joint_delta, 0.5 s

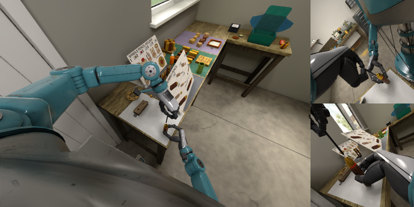R joints -3 0 -30 74 126 -21 -53, 369 86 71, 10 98 -20, 99 -9 5, 17, tips 16 29 124, 23 61 125, 6 61 125. L joints 62 42 -71 106 99 -65 -52, 372 88 217, -2 -7 -100, 25 96 -8, 0, tips 18 -36 106, 20 -51 108, 6 -45 63. Torso joints 420. Base. Head 25 53. Camera 102 31 668, 54 25 -80, 42 -91 0

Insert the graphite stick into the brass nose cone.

R500500500500500500500486t502521493i499488496m499491496 L487510498524481521503501t501496498i501504497m500500500 B500500500 E499500
